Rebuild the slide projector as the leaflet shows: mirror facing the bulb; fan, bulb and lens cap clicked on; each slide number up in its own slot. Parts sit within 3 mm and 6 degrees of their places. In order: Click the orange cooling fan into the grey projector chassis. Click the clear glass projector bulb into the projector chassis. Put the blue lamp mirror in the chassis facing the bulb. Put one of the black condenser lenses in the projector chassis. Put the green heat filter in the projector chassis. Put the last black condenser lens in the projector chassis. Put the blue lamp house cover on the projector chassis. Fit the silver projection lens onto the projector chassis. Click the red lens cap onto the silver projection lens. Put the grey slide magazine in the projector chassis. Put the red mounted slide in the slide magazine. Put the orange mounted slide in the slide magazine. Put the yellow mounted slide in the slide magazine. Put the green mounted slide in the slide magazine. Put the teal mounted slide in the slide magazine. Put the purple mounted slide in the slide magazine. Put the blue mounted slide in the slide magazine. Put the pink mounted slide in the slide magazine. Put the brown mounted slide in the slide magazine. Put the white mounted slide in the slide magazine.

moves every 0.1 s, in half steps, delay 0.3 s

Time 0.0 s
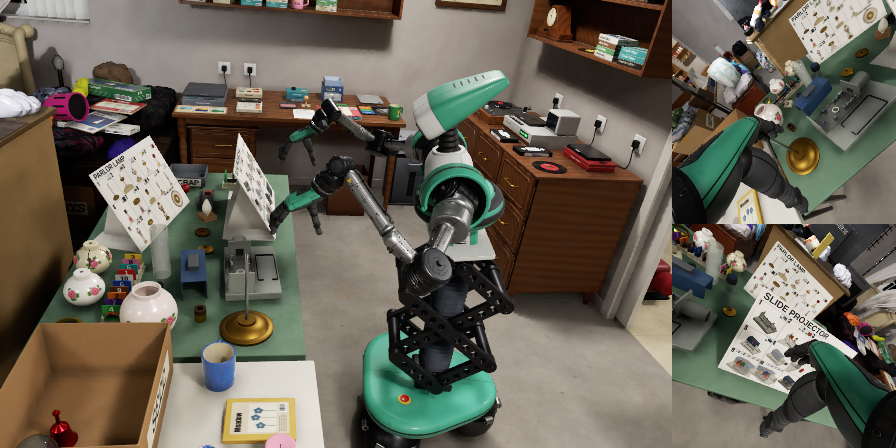C527 R484669696500600500400500506096t515488623i521606624m504606625r487607622l472604602e561665746 L491666558500600499600500493096t515512623i521394624m504394625r487393622l472396602e571666515

hold
R500498500 L500498500
R500496500e494506499 L500496500e493506500
Re487514500 Le487514502
R500498500e482520499 Le480524503
Re478524497 L500496500e475528504
Re475528496 Le471530504
Re472528496 L503496500e466532505
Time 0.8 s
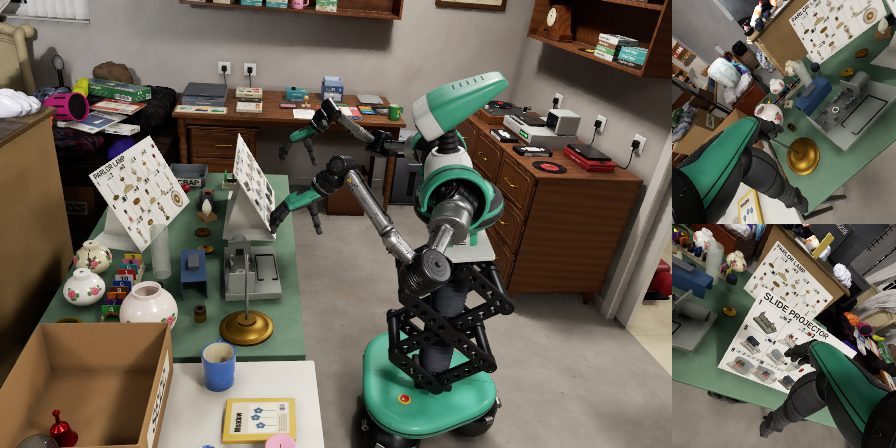C527 R484669696500600500400500506096t515488623i521606624m504606625r487607622l472604602e559667746 L491665558500600499600500493096t515512623i521394624m504394625r487393622l472396602e568668516

Re471528494 L503498500e465532506
Re471528494 Le468530507
R500498500e474524495 L500500500e470526507
R500500500e479518496 Le475522506
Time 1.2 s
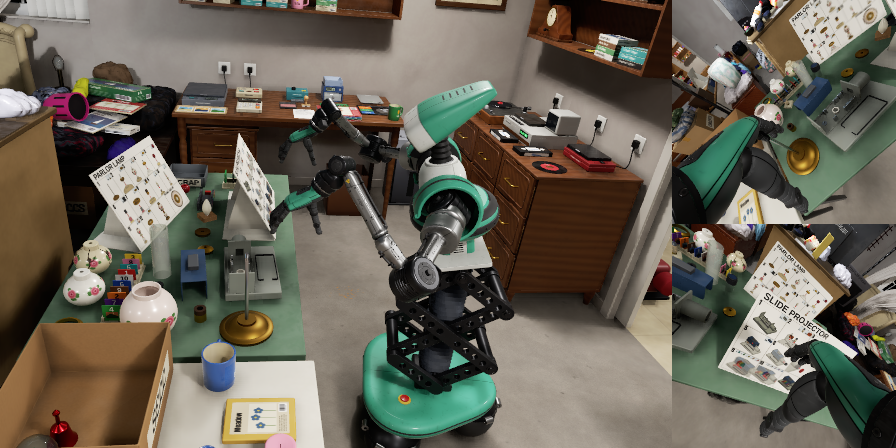C527 R484669696500600500400500506096t515488623i521606624m504606625r487607622l472604602e555672745 L491665558500600499600500493096t515512623i521394624m504394625r487393622l472396602e564673516

R500500500e486512498 L500500500e481514504
R500500500e493506498 Le491508502
hold
hold
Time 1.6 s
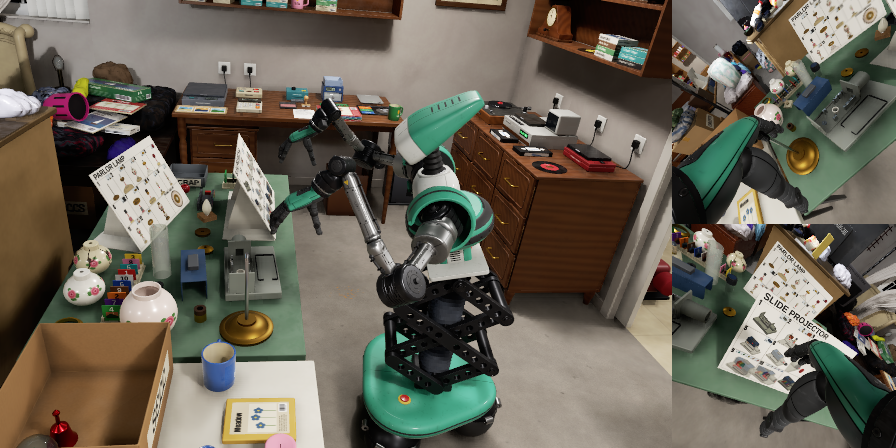C527 R484669696500600500400500506096t515488623i521606624m504606625r487607622l472604602e549677744 L491665558500600499600500493096t515512623i521394624m504394625r487393622l472396602e556679518

hold
hold
hold
Rm500498500
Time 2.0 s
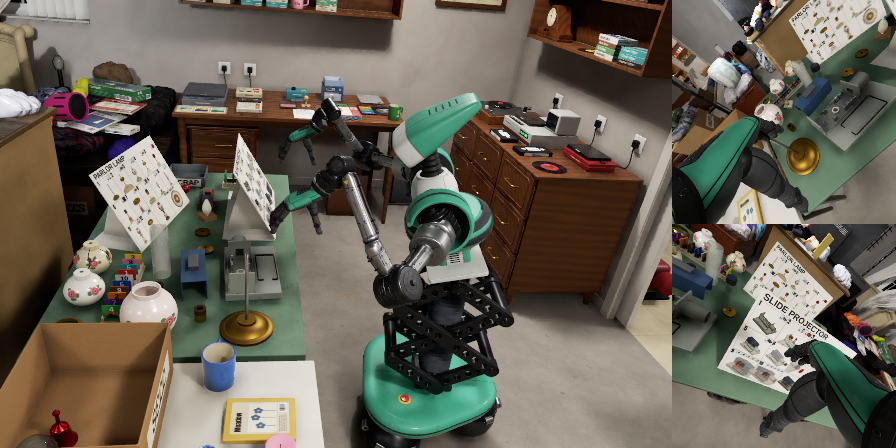C527 R484669696499600500400499506096t515488623i521606624m504606625r487607622l472604602e549677744 L491665558500600499600500493096t515512623i521394624m504394625r487393622l472396602e556680518

Ri498500500m500481499r500489501l500498501
Ri496500500m500456485r500458494l502476507
Ri495500500m502445462r502437467l506446496
Rm502460457r503450448l507439468
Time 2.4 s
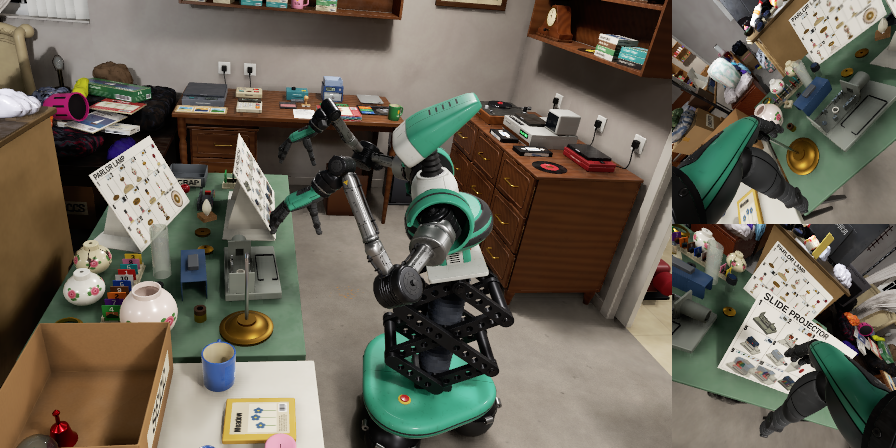C527 R484669696500600500400500506096t515488623i521606624m504605625r487606622l472604602e549678744 L491665558500600499600500493096t515512623i521394624m504394625r487393622l472396602e556680518

Ri498500500m502483470l505462455
Rl501489465
Rm500499494l500500486
Rm500500495r500501495l501500495
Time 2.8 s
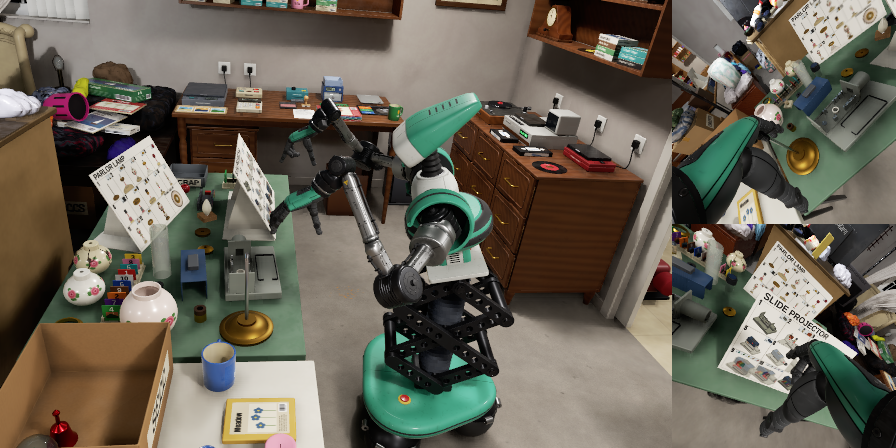C527 R484669696500600500400500506072t515488623i516604624m506545585r490540580l478541586e549678744 L491665558500600499600500493096t515512623i521394624m504394625r487393622l472396602e556680518

R500500497498500501500l501501497
R497498490493500500500r500500498l501500499
R492494476481498502500r500500499l500501499e500500500
R486488455468496504500e501498502
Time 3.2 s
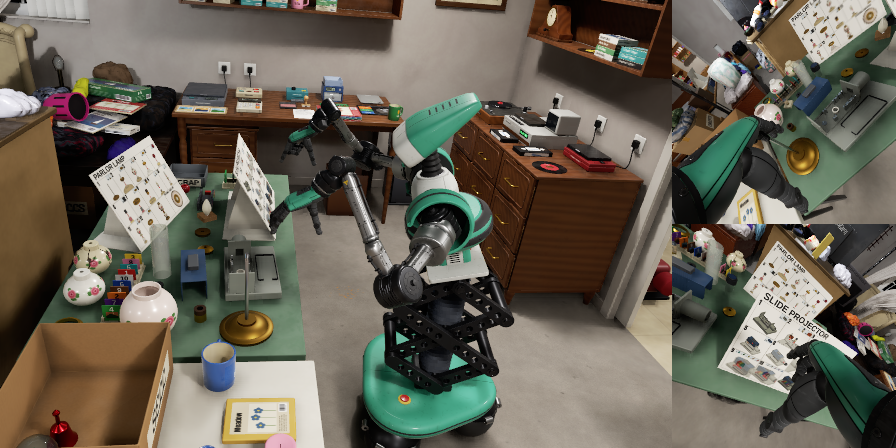C527 R484669695500600500400500506072t515488623i515606624m506544575r490540568l479538562e549678744 L491665558500600499600500493096t515512623i521394624m504394625r487393622l472396602e556680518

R484478439456496505500e500498500
R483466425442496503500e499498498
R485452414428496501500e500500500
R490432407415496497500e500500500
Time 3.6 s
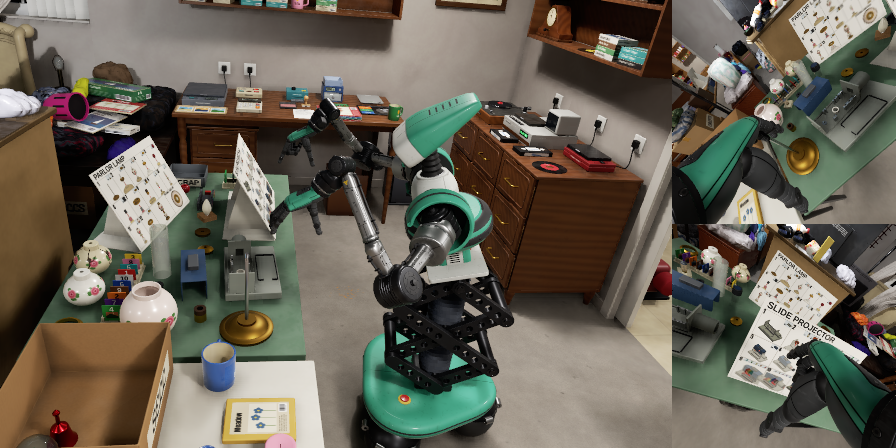C527 R482668690498599487400499505072t515488623i515606624m506544574r490540567l479539560e549678743 L491665558500600499600500493096t515512623i521394624m504394625r487393622l472396602e556680518

R494410409404498489500e500500500
R497386420396498481500e500500500
R499366438387498473500e500500500
R496350468382498466500e500502500
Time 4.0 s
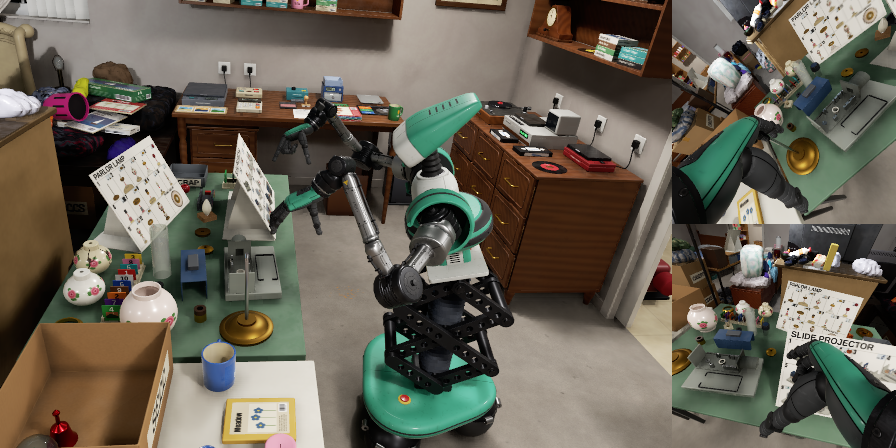C527 R479657670499581442400501502072t515488623i515606624m506544574r490540566l479539560e548677743 L491666558500600499600500493096t515512623i521394624m504394625r487393622l472396602e556680518

R492342499380498460500e500502500
R483344530382496456500e500502500
R474354559385492454500e500500500
R467372580390490453500e500502500
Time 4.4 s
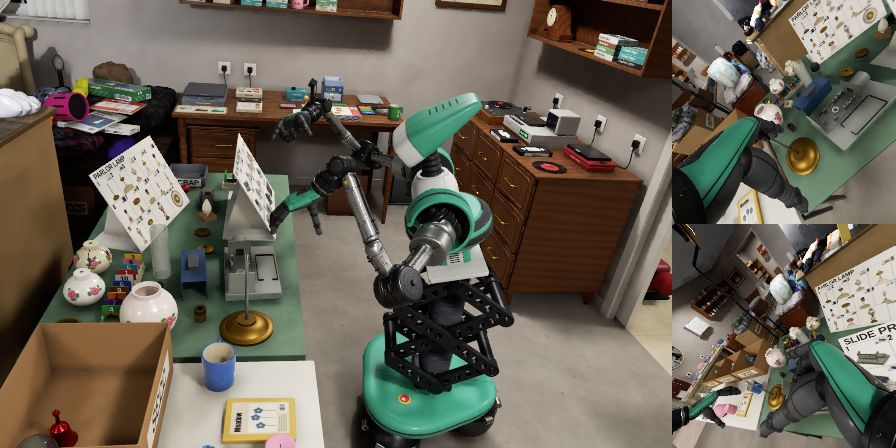C527 R479623655511505401403521490072t515488623i515606624m506544574r490540566l479539560e548676743 L491666558500600499600500493096t515512623i521394624m504394625r487393622l472396602e556680518

R463398593398490454500e500502500
R459422598409490459500e499502498
R459444596419490466500e499502498
R464464582434492472500
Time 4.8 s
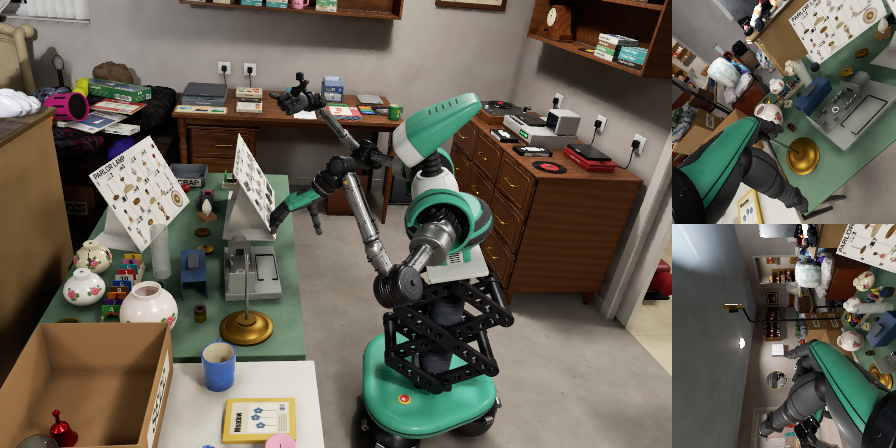C527 R473591669504429430415534461072t515488623i515606624m506544574r490540566l479539560e547676742 L491666558500600499600500493096t515512623i521394624m504394625r487393622l472396602e556680518

R471480564449494478500
R481488544465496486500
R490496523481498492500
R497498510
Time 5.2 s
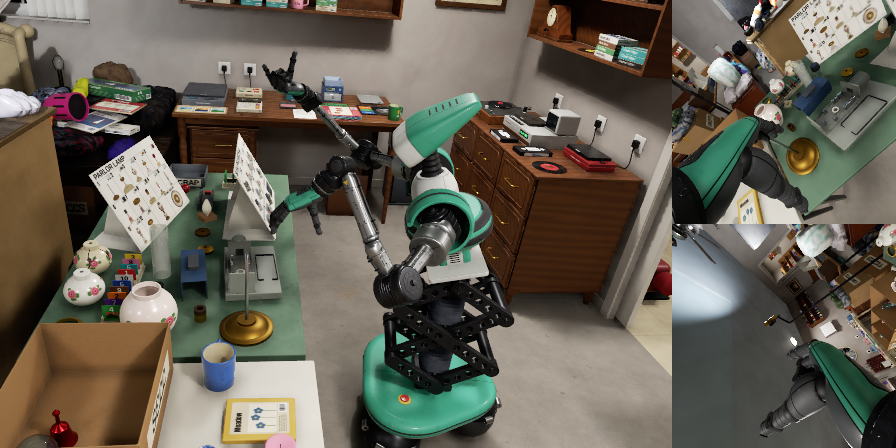C527 R466580687489405471425527440072t515488623i515606624m506544574r490540566l479539560e547676742 L491666558500600499600500493096t515512623i521394624m504394625r487393622l472396602e556680518

hold
hold
hold
R500500500498500501500
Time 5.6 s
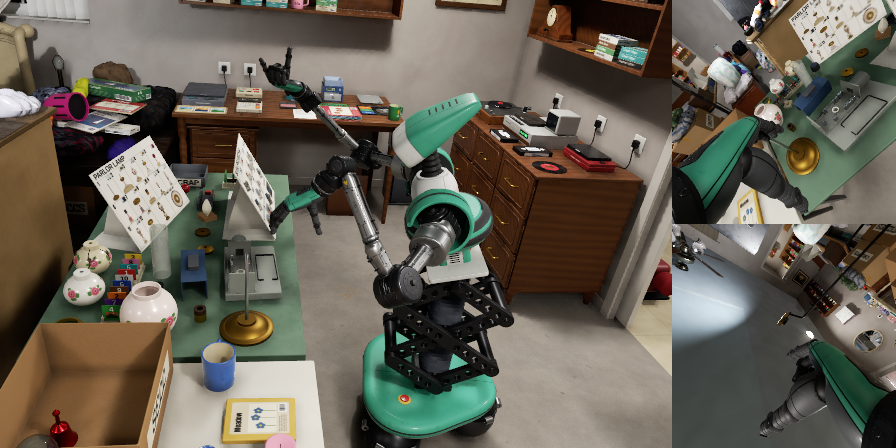C527 R463578694482403486428522434072t515488623i515606624m506544574r490540566l479539560e547676742 L491665558500600499600500493096t515512623i521394624m504394625r487393622l472396602e556680518

R498496507493498498500
R492492523482496493500
R486486545466494488500
R478486564451492482500
R471488582436490478500
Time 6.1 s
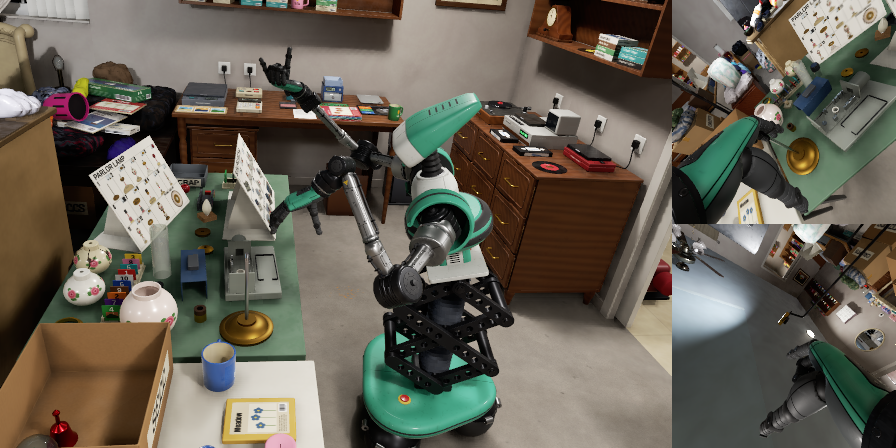C527 R462578696481402490429521433072t515488623i515606624m506544574r490540566l479539560e547676742 L491666558500600499600500493096t515512623i521394624m504394625r487393622l472396602e556680518

R465500599422488473500
R457518610412486469500
R454540615402486466500
R453564610392488463500e495490496
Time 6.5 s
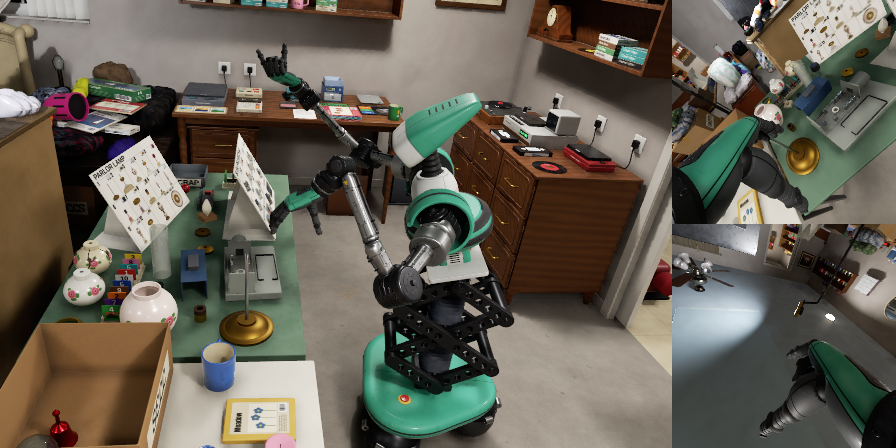C527 R456576712467409526436502423072t515488623i515606624m506544574r490540566l479539560e547674742 L491665558500600499600500493096t515512623i521394624m504394625r487393622l472396602e556680518

R456588598387488463500e496486498
R464608582384492462500e496486498
R476622558384494459500e498488497
R488630534388498457500e496486495
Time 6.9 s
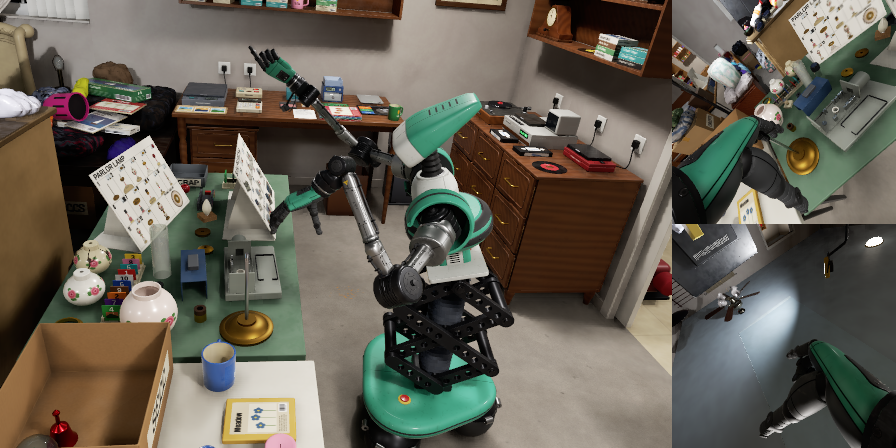C527 R445588737444459571439462430072t515488623i515606624m506544574r490540566l479539560e546672742 L491666558500600499600500493096t515512623i521394624m504394625r487393622l472396602e556680518

R500640513394504455500e498486497
R508664501397510450500e496496498
R515684494402516443500e500506500
R526680485411520442500e500510500
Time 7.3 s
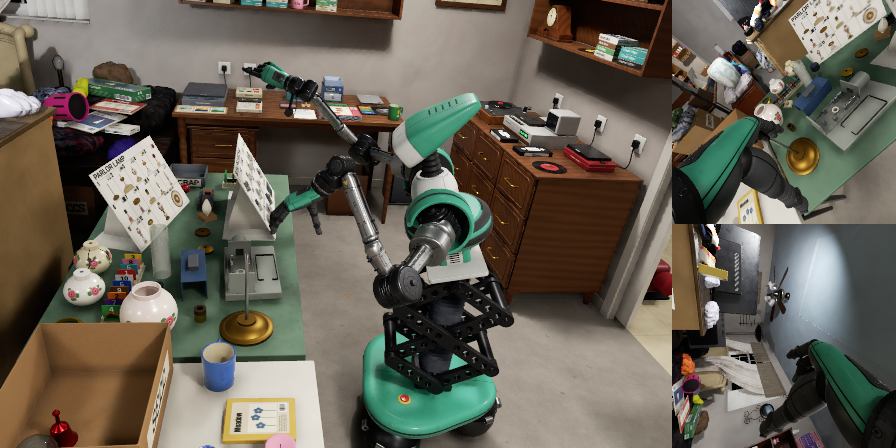C527 R440617748440539570426439471072t515488623i515606624m506544574r490540566l479539560e546669741 L491665558500600499600500493096t515512623i521394624m504394625r487393622l472396602e556680518

R538650481425522447500e500510500
R543616478441520454500e496510498
R538580481457516462500e499506498
R529552486472512473500e499502498
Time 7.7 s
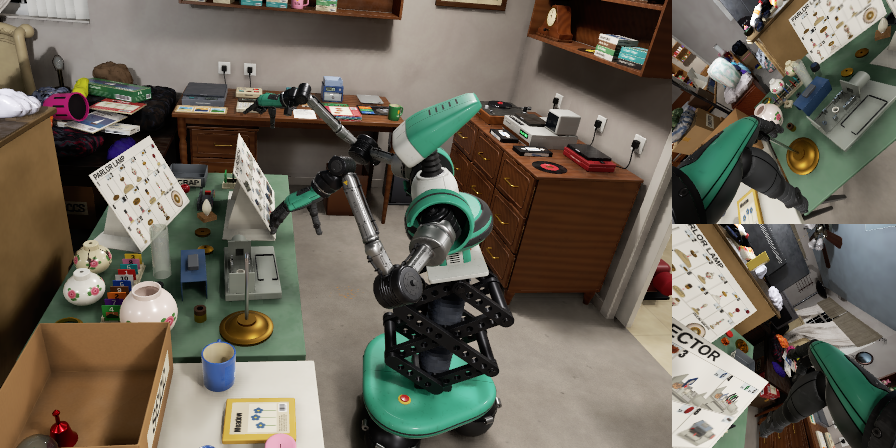C527 R445657745474592527406469514072t515488623i515606624m506544574r490540566l479539560e546672742 L491666558500600499600500493096t515512623i521394624m504394625r487393622l472396602e556680518

R517526492485508484500e499500498
hold
hold
hold
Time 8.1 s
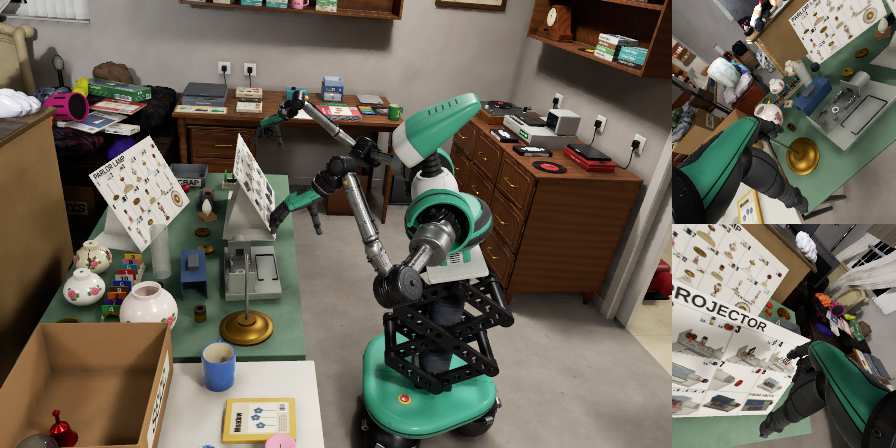C527 R452672740497600502404497529072t515488623i515606624m506544574r490540566l479539560e546673742 L491666558500600499600500493096t515512623i521394624m504394625r487393622l472396602e556680518

hold
R500482500t500504501i500497501 L506492508e502492499
R500462500t500509502i500491502 L511486514e499484498
R500444500t500511501i500489501 L512484516501498502500e499482498
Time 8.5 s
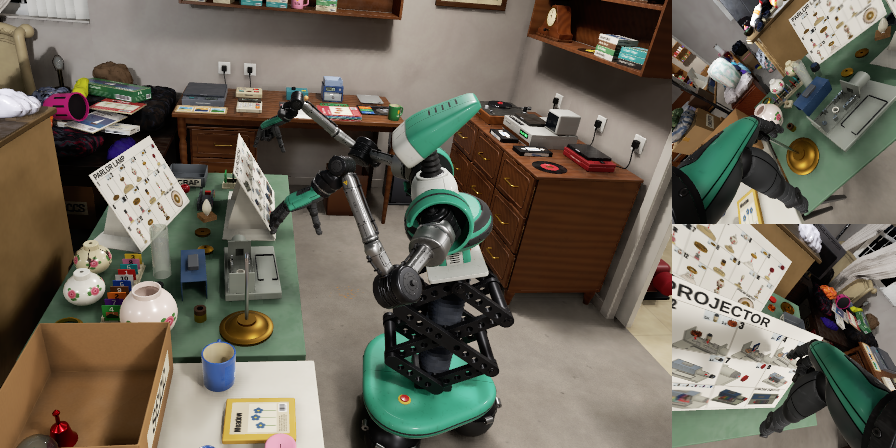C527 R453673740500600500405500530072t515488623i515606624m506544574r490540566l479539560e546673742 L491665558500600499600500493096t515512623i521394624m504394625r487393622l472396602e556680518

R501440502t500513500i500488500 L510488513e499488498
R500444500t500510500i500489500 L505492506e500490500
R500462500t500511500i500489500
R500482500t500506500i500494500
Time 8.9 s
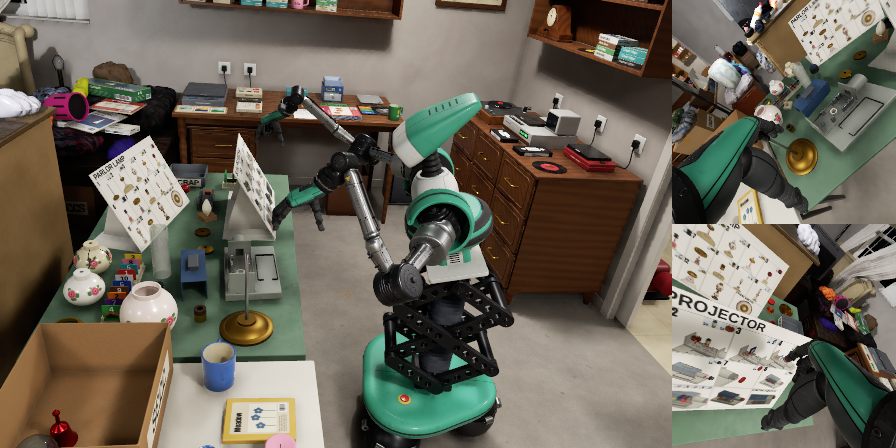C527 R453667740500600500405500530059t515496625i515597626m506544574r490540566l479539560e544669740 L492663561500600499600500494096t515512623i521394624m504394625r487393622l472396602e556678518

Rt500504500i500496500
Rt500502500i500497500
Rt500509499i500490499m500500498r500500498l500500498
Rt500499500i500499500m501500500r500500499l500500499
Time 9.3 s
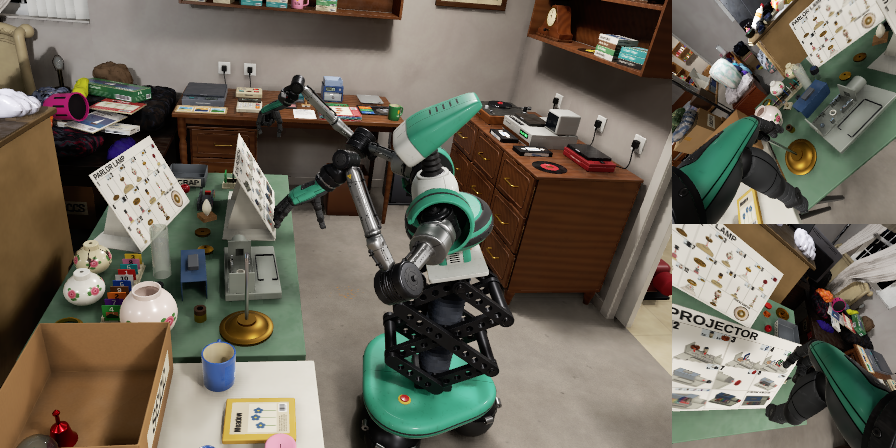C527 R453658740500600500405500530039t515509625i515583625m506544574r490540566l479539560e542663737 L493663562500600500600500494096t515512623i521394624m504394625r487393622l472396602e556676518

Rt500499500i500503500m500500501r500500501 B500497502
Rm500500501r500500501l500500501 B501491506
R501500502 B503483511
B504476515
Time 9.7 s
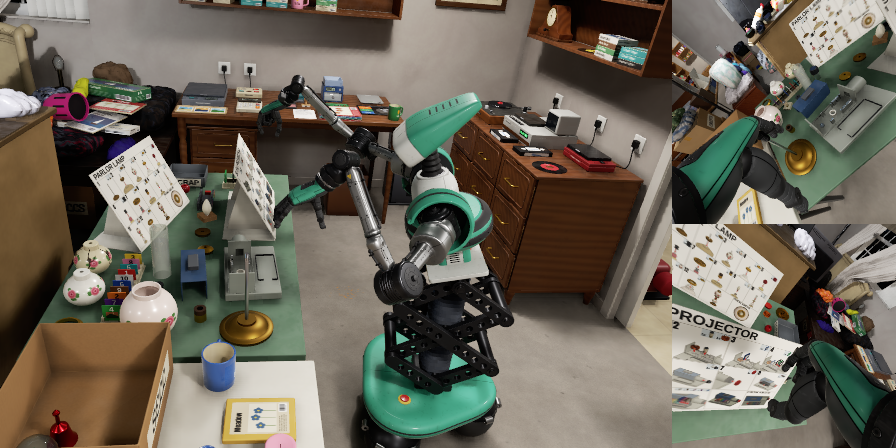C527 R453658740500600500405500530035t515512624i515580625m507544574r490540565l479539559e542663738 L493663562500600500600500494096t515512623i521394624m504394625r487393622l472396602e556677518

L499498506 B504470519
B505464522
B507458526
B508452530
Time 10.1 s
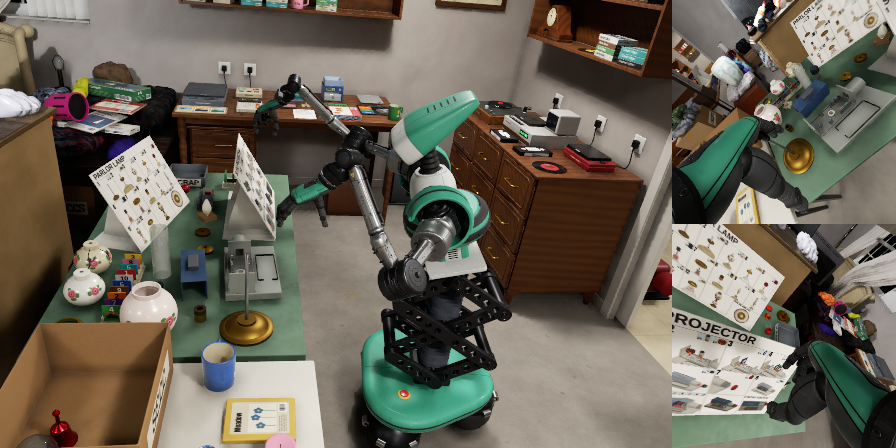C527 R448658742500600500403500526036t515511624i515582625m506544574r490540566l479539560e537663744 L495663566500600500600500498096t515512623i521394624m504394625r487393622l472396602e560677525

B509447534
B510443537
B510439539
B511435541
